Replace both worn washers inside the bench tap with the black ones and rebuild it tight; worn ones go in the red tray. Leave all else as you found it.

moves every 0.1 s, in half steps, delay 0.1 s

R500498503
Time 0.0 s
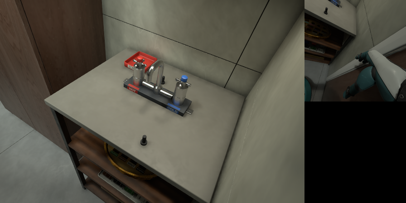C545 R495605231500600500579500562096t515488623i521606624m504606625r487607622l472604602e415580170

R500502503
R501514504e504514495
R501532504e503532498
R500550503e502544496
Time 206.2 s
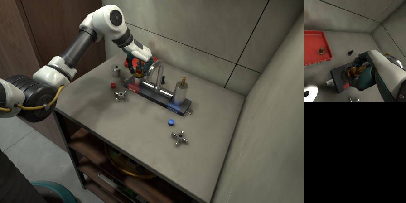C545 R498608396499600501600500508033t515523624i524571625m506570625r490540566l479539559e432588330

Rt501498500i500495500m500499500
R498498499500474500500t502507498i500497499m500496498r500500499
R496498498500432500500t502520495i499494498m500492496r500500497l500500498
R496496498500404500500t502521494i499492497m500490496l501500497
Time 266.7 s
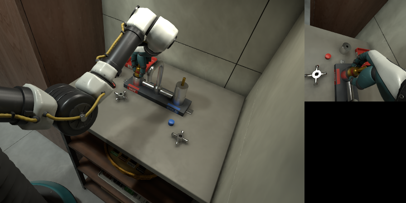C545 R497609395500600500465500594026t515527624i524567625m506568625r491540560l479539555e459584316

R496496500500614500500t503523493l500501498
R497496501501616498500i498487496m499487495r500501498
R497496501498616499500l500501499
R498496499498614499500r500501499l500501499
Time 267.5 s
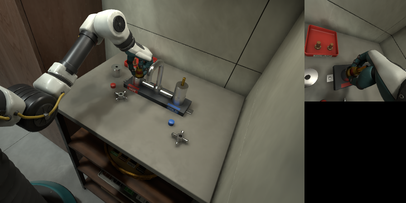C545 R497609396499600500595501531025t515527624i524567625m505568625r490541557l478541551e432591327

R497494497499566497500t500504500i500498500m500498500r500499500
R497494497498514499500t500499500i500502500m500502500
R497496497500452500500t500497500i500504500m500504500
R497496497500408500500t500497500i499504500m500504500
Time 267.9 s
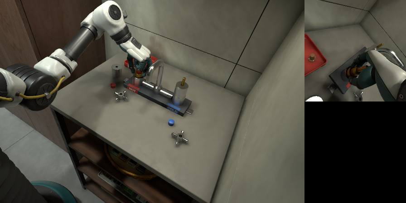C545 R497608396500600500599500486028t515526625i525568626m505569626r490541556l478541551e431584334

R497496497500388500500i500503500
R498494499500386500500t500499500m500501500
R500496500500384500500m500499500
R500496500502384501500t500499500r500499502l500500503
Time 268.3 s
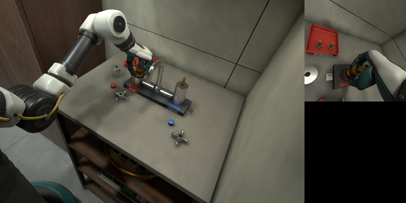C545 R497608395500600499585501553034t515523625i524572626m505572625r490541556l478541551e434593323

R498496499502384501500m501500500r500500505l500499503
R496496498502384501500r500500505l500499504
R496494498502384501500i499500500r500500503l501499504
R498496499501386503500r500501504l500500503
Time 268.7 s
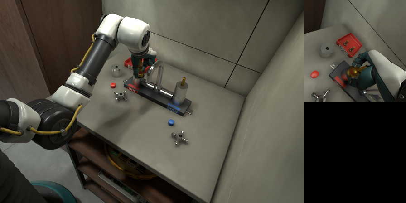C545 R497609395501600499519501598035t515522625i524572626m506572625r490540561l478540554e450592314

R500494500501390503500l500500502
R498494499501400503500t500506500i500494500m500495500r500500504l500499503
R496494498502434501500l501499502
R496494498502470501500t500506500i500494500m500495500
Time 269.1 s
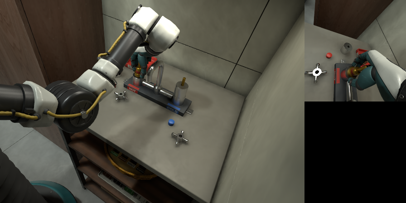C545 R498609395500600500445500584033t515523625i523571626m506571625r490541565l478540558e461578320

R496496498500492500500t500505499i500497499m500498499
R496496498500504500500t500515496i499493498m500494498r500500497l500500498
R496496498500538500500t501523492i499489496m500490495
R496496498500572500500t502525491i499488496m500489495r500500497l501500497
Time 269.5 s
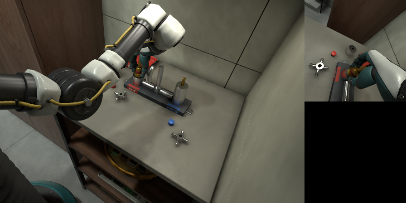C545 R498609395500600500435500576028t515525625i524568626m506568626r490540566l479539559e462575322

R496496498500596500500t503525492i498487497m499488496r500500497
R496494500500608500500m499487496l501501498
R496494500500614500500r500500497l500500498
R497496501500616500500l500500498
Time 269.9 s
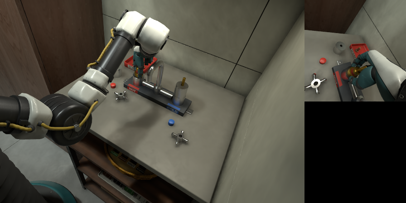C545 R497609395500600500491500600026t515527624i524568626m506569625r491540562l479539556e455588314

R498496499498614499500r499500497l500500498
R498496499498614499500
R498496499498616499500r500501497l500501498
R498496499498616499500t503521494i499489497m499489496r500501498
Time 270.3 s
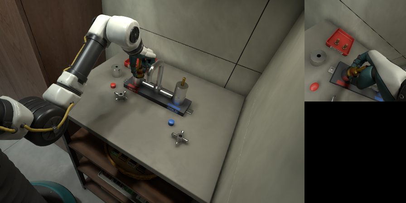C545 R497609395499600501566500575026t515527624i524567626m506568625r490540559l479540553e439594319

R498496499496614498500t503524492i498488496m499488495
R498496499496614498500r500501499l500501499
R497494497499588497500t501512497i499494498m500494498
R497494497499548497500t499500500i500500501m501500500r500499500l500500501
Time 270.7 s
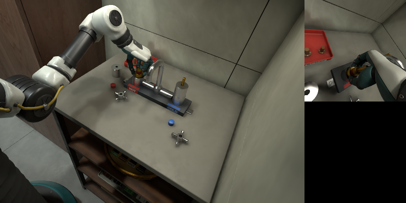C545 R497609396499600500600501504026t515527624i524567625m506568625r490541557l479541552e431587331

R497494497500488500500t500498500i500502500m500503500r500499501l500499501
R497496497499432502500t500496500i500504500m500505500
R497496497500396500500i500504500
R499496497500386500500t500497500m500501500
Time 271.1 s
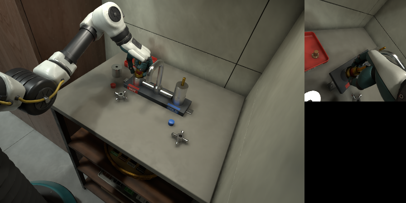C545 R497609395500600499600500504032t515524625i524571626m506571625r490541557l478540552e431587331

R498496499503384499500i500501500r500500502l501500502
R498496499502384501500l500500503
R498496499502386501500r500500504l500499503
R498494499500386500500i500499500l500500502
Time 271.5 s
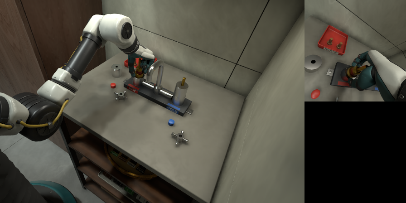C545 R497609395500600499566500575036t515521625i524573626m506572625r490540559l478540554e439594319

R498494499502384501500l500500502
R498494499502386501500r500500502
R498496499501388503500r500500502l500500502
R498496499501392503500r500500502
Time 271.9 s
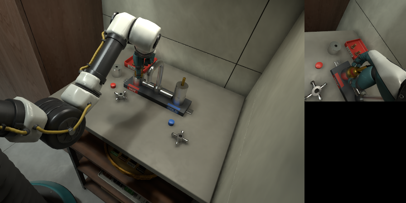C545 R497609395501600500490500600036t515521625i524572626m506572625r490540562l478540557e455588314

R498494499501410503500t500506500i500493500m500495500r500500503l501499503
R498492499502448501500l501499502
R496494500500480500500i500494500m500495500
Rt500503499i499496499m500499499
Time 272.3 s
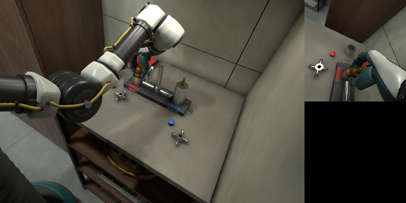C545 R498609396500600500436500577029t515525625i524568626m506569625r490540566l479539559e462575322

R497496497500500500500t501513497i499492498m500495498r500500498l500500498
Rt502521493i498488496m500491496r500500497
Rt502521494l501500497
R496494498500504500500t502522493i498486496m500489496r500500497
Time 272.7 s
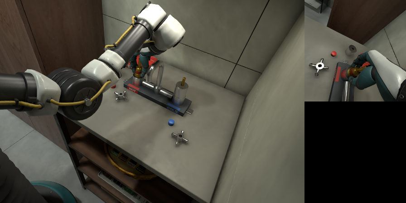C545 R498609395500600500434500575026t515526624i524567626m506568625r490540564l479539558e462575323

R496494498500534500500t502523493r500500497l501501497
R496496498500570500500m500489496
R496496498501594498500t503524492r500500497l500500498
R496496498501606498500l500500498
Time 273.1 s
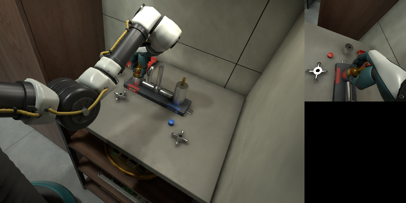C545 R497609395500600500454500589025t514527624i524566626m506568625r491540561l479540555e461581318

R496496498500614500500t503521494i498487496m500490497r499501497l500500498
R496496498500616500500t504523493i498486496m500488496l500501498
R498496499498614499500t504526491i497484495m499487495
R498496499498614499500t505527491m499486495r500501499l500501499
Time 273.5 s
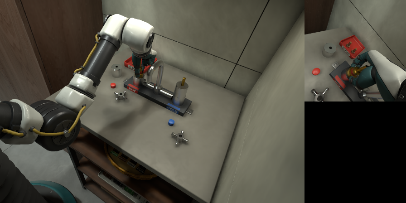C545 R497609395500600501529499596025t514527624i525567626m507568625r490541558l479540552e448593314

R498496499498616499500i497483495r500501499l500501499
R496496498498614499500t504527490
R496496498498614499500
R498496499498616499500m500487495r500501499
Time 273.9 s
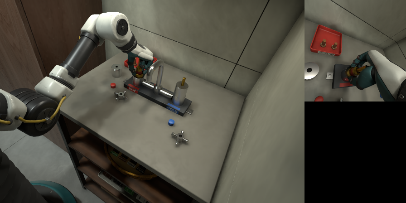C545 R497609395500600500589500545025t515527624i525566626m506567625r490542557l478541551e433593324

R498494499498592499500t502514497i498492498m500493498
R496494498498552499500t500501500i500501500m499500500r500499500
R497494497498510499500t500498500i500502500m500502500r500499501
R497494497500482500500t500497500i500504500m500504500
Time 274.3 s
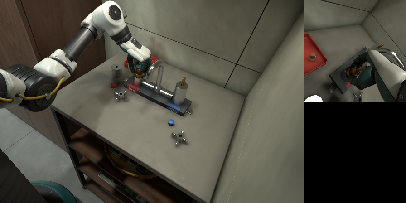C545 R497609396500600500599500484027t515526625i525567626m506568625r490542556l478541551e431584334

R498496495500460500500t500494500i499508500m500507500r500499502l500499501
R497498497500442500500i499506499m500505500r500500504l501497503
R498498499500422500500t500497500i499503499m500501500r500499503l501498505
R500496500500406500500i499499500r500500506l500499503
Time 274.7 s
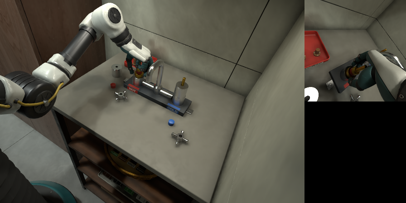C545 R497609395500600499600500508039t515520625i524574626m506574625r490541558l478540552e431588330

R500496500500396500500i500499500l500500502
R499496497502390501500t500501500i500499500r500500504l500500502
R498496499502390501500
R498496499502388501500r500500502l501500502
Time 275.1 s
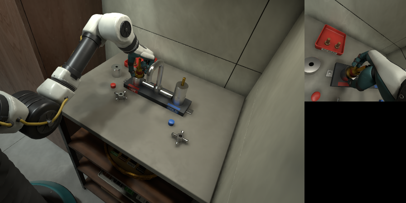C545 R498609395500600499571500571039t515520625i524574625m506573625r490540564l478539556e438594320

R497494501502388501500
R498494499502388501500l500500502
R498496499500390500500
R498496499500390500500
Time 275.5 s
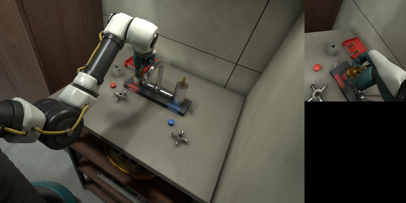C545 R498609395501600500499500600038t515521625i524574625m506573625r490540566l479539558e454590314

R497494501501412503500t500505500i500495500m500495500
R498492499501450503500
Rt500505500i500495500m500495500
R497496497500496500500t500500499i500495500m500495500
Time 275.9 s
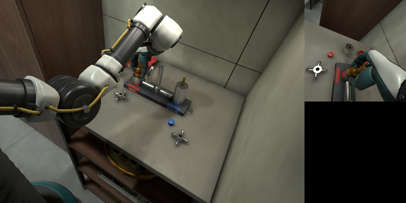C545 R498608396500600500442500582031t515524625i524570625m506569625r490540566l478539559e462577321

Rt500505499i499497499m500497499
Rt501516496i499492498m500493497r500500497l501501498
Rt503526492i498488496m500489495
Rt503528491i498486496m500487495r500500497l501500497
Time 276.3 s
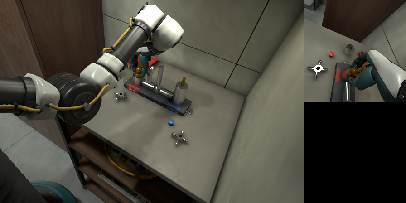C545 R498608396500600500441500581028t515525624i524568625m506568625r490540566l479539559e462577321

R496496498i498485496m500486495r500500497l500500498
Rl500500498
Rr500500497l500500498
R496496498500504500500r500500497l501501498
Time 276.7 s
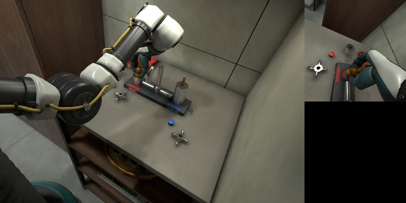C545 R498608396500600500441500581026t514527624i524568625m506567625r490540562l479540556e462577321

R496496498500516500500
R496496498501530498500r500501497l500501498
R496496498501538498500
R496496498500540500500
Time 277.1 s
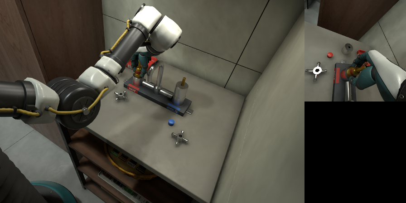C545 R498608396500600500450500587026t514527624i524568625m506567625r491541559l479541553e461580319

R496496498500538500500t505527490m499486494r499501498l500501498
R496496498500538500500
R499496497500540500500t508527491r499501499
R499496497500538500500
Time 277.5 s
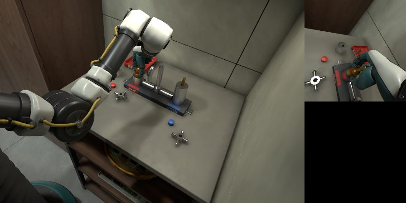C545 R498608395500600500475500597026t511527624i524567625m506568625r490542556l478542551e458586315

R498496499501530498500
R498496499501520498500t510527491r500501500
R498496499500500500500
hold
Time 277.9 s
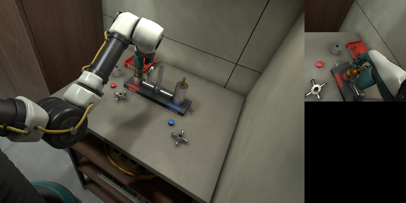C545 R497608395500600501496499600025t511527624i525566625m506568625r490542556l478542551e455589313

hold
hold
hold
R498496499500514500500t510528490
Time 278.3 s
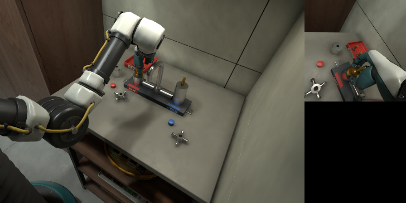C545 R497608395500600500493500600025t513527624i525566625m506567625r490543556l478542551e455589314

R498496499500528500500
R498496499500536500500
R498496499499536497500
R498496499499536497500
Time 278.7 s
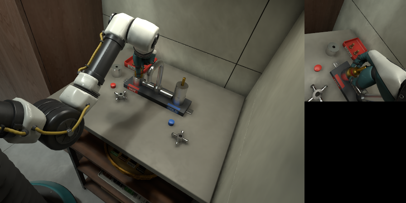C545 R497608395500600500511500599025t514527624i525566625m506568625r490543556l478542551e453591314

R499496497500536500500
R499496497500538500500
R501496498500536500500
R501496498500524500500t511527490m499485494
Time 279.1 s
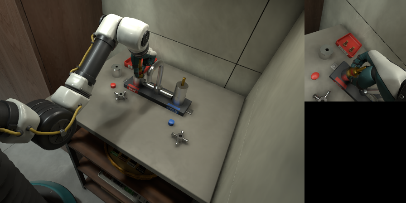C545 R497608395500600500535500594025t513527624i525566625m506568625r490543556l478542551e447593315

hold
hold
R501498498499494497500t510521494i497490497m500488496
R500498500499488497500t504507499i499497499m500496499
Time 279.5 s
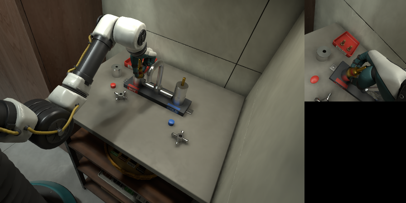C545 R497608395500600500540500592025t512527624i525566625m506568625r490543556l478542551e446594315

R500498500500490500500t500499500i500501500m500501500
Rt499497500i500503500m500503500
R499498497500500500500t499496500i500505500m500506500
R498498499t501493500i499507500m500507500r500500503l500498504
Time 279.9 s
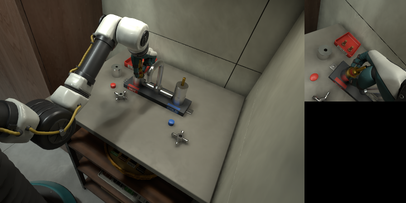C545 R498609395500600500535500594030t513524624i525569625m506570625r490543556l478542551e447593315

Rt502495500i499506500m500504500r500499504l500499503
Ri499503500r500498507l501498506
R496484498t501493500i499507500m500506500l501499504
R496462498t501494500r500500503l500500503
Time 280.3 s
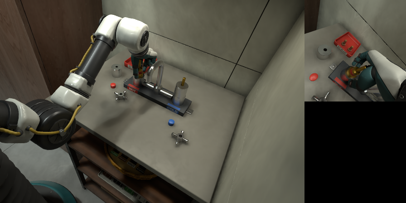C545 R498609395500600500535500594042t514519624i524575625m506575625r490541562l479540556e447593315

R498434499r500500502l500500502
R497410501i500501500r500500502l500500502
R497402501
R496414498498496499500r500499501
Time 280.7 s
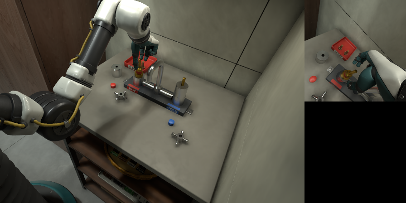C545 R498595396500600501535499594053t515513624i524581625m506581625r490541565l478539559e449590318

R489442504498488499500r500499501
R477474512500476500500
R461508524500468500500
R445538534500466500500
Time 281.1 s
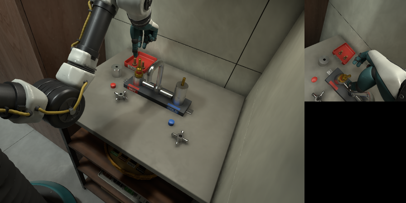C545 R495586397500600500524500597053t515513624i524581625m506581625r490540566l478539559e451584323

R435556541500466500500
R432568544500468500500
R437570542500470500500
R439574538502468501500
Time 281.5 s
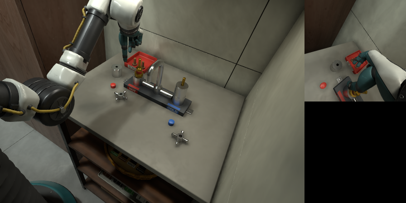C545 R483598406501600500501500600053t515513624i524581625m506581625r490540566l478539559e444586326

R451564530502468501500
R467550520500470500500
R479530512500476500500
R489512504
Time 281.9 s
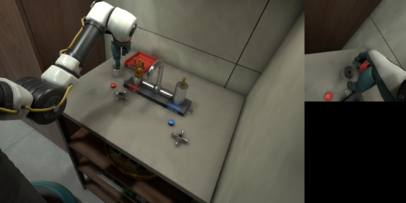C545 R474611412500600499479501598053t515513624i524581625m506581625r490540566l478539559e438588328

hold
hold
hold
hold
hold
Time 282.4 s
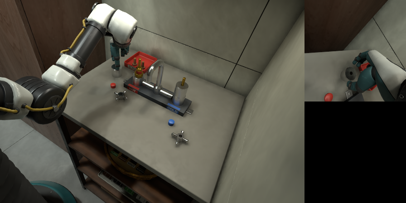C545 R473612412500600500476500597053t515513624i524581625m506581625r490540566l478539559e438588328

hold
R498496499
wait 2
R498510499
R499524502t500505500i500495500m500495500
R497530501
R498524499t500505500i500495500m500495500
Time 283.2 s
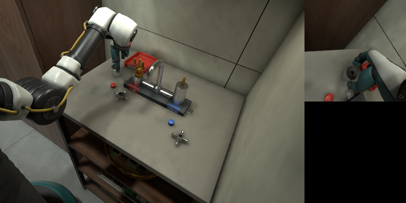C545 R474615412500600500476500597048t515515624i524578626m506578625r490540566l478539559e438588327

R496514498t500504500i500495500m500495500
Rt500504500i500495500m500495500
Rt500504500i500498500m500495500
Rt500499500i500500499m500495500
